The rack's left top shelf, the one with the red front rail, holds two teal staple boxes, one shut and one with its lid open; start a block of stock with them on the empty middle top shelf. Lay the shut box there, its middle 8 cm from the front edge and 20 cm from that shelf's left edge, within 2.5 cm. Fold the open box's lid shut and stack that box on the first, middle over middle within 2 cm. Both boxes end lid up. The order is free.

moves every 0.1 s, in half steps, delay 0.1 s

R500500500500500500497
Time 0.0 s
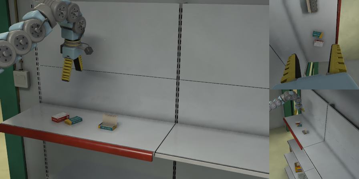C517 R435593585492598515471512405092e412541527

R500506500499498499500
R500514500499494496493
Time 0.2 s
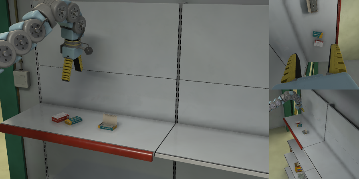C517 R435594585492599515472512405089e412541527

R501528499499488490500
R501542499497480486492
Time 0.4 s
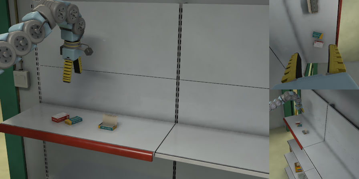C517 R435597584495599514476512404082e411544527

R500550500496476482500
R500554500496476479491
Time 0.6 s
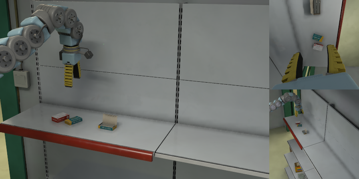C517 R435601585498599513484512402075e410546527

R500558497496474479500
R501556499496472479492
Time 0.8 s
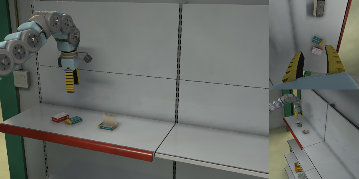C517 R435607584505599511494511401067e407550527

R501560499496474479500
R503564500496474479491
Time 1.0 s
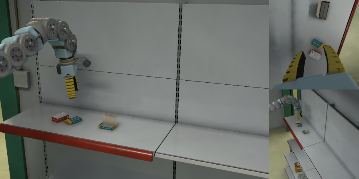C517 R435616585514599510508509401060e403554526

R500548506497476480500
R497518517500482486500
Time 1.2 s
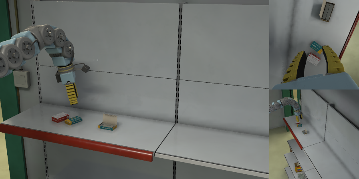C517 R435621585518598509516506402052e401556526

R501504516502488490500
R501508501
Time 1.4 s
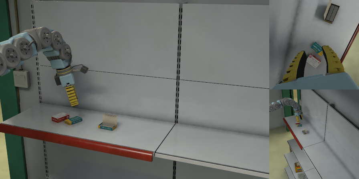C517 R435622587523597511523506403052e399557526

R500520483499500499500
R502520484499500499500
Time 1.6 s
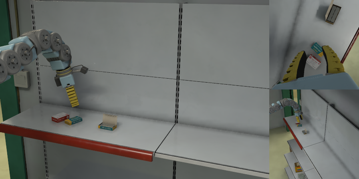C517 R435625585523597510524505403052e398566526

R503514494500498497500e433616552
R503514500500496494500e430586552
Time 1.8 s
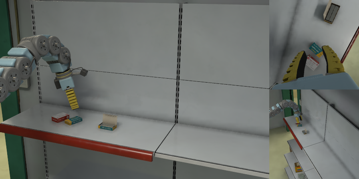C517 R435625585524596511525505403052e397571526

R502536490496498496500e434580542
R497554483496494496500e443580530
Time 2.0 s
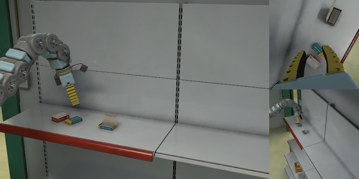C517 R436624586526596513527505404052e391578532

R497540486497484494500e445568523
R499516496500472492500e453546518
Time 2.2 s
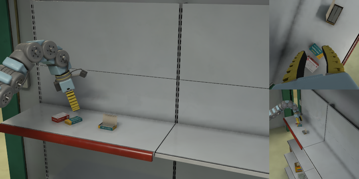C517 R435629585526596514533504406052e385586534

R500510500500468489500e459534512
R501512499502468490500e467530507
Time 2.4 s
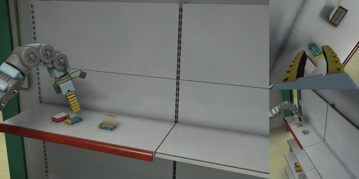C517 R435629585527595517542504409052e383588535

R500510500503468492500e473526504
R500508500502468490500e476522504
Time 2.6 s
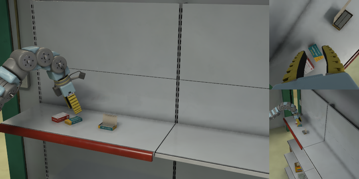C517 R436630584528594522553503416052e379591535

R499508501502470490500e479520504
R501508501501474493500e486520503
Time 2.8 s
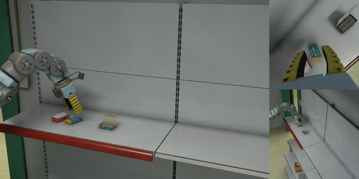C517 R435631585528592526564502423052e377594536

R501508501500480494500e490518504
R503504500501488496500e496514504
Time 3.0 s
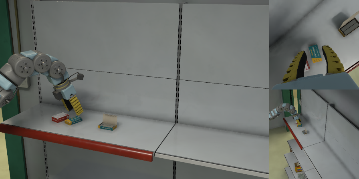C517 R436632585528591529572500430052e375597536

R499502501501494499500
hold
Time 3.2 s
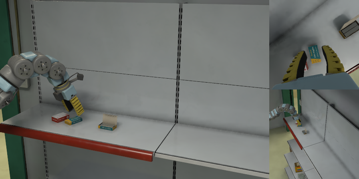C517 R436633584528591531573500432052e375598536

hold
hold
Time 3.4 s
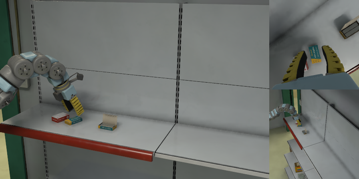C517 R435633585528591531574500432052e374598536

R499514499
R497526500e490526507
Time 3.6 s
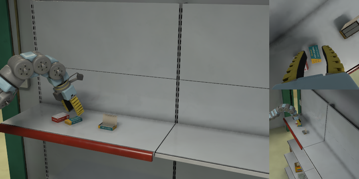C517 R435634585528591531574500432052e374598536

R497532500e490532507
R499528501
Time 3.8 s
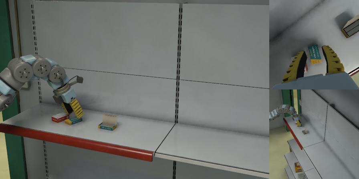C517 R435636585528591531574500432052e374600537

R500526500
R500522500501500499488
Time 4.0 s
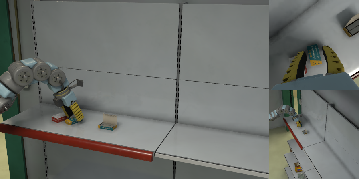C517 R435640585528591530574500432052e373603537

R499512501
R496504504
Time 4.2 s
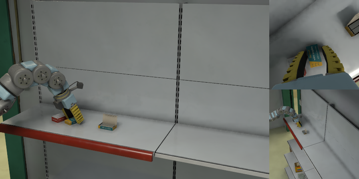C517 R435642585528591531574500432044e372605537

R496498504
hold
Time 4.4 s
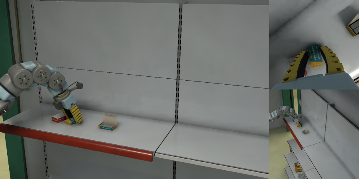C517 R434642585528591531574500432041e372606537

hold
R500500500499500501492
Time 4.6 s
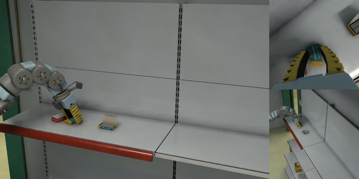C517 R434642585528591531574500432041e371605537

hold
R500500500
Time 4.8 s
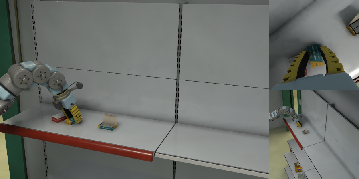C517 R434642585528591530574500432036e372605537

hold
R500500500
R500490500500500500497
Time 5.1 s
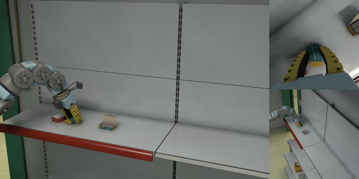C517 R434642585528591530574500432036e372605537

R500478500
R500464500
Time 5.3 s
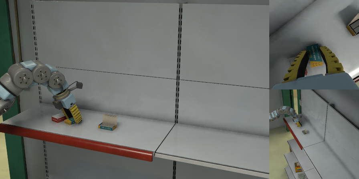C517 R434641585528591530574500432036e372605537

R500452500
R501442501
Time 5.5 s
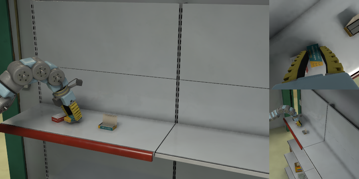C517 R434637585528591530574500432036e372602538

R500442500
R500454500
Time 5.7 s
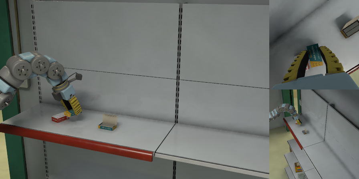C517 R434631585528591531574500432036e374598538

R501470501
R500486500
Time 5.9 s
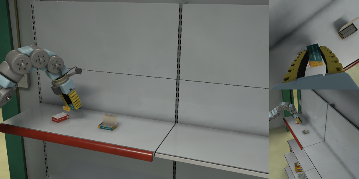C517 R434625585528591531574500432036e375595539

hold
hold
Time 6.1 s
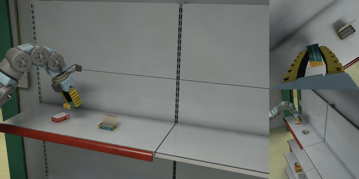C517 R434623585528591530574500432036e375593539

hold
hold
B500496500
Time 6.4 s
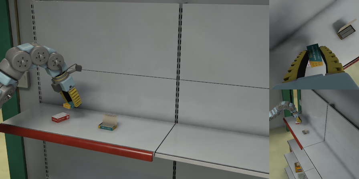C517 R434623585528591530574500432036e375593539

B500488500
B500479500
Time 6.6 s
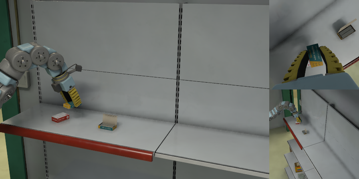C517 R434624585528591530574500432036e376593539

B500470500
B500463499
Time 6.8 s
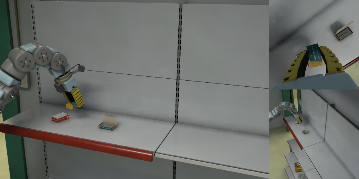C517 R440624583528591530574500432036e383593536

B500456499
B500450500
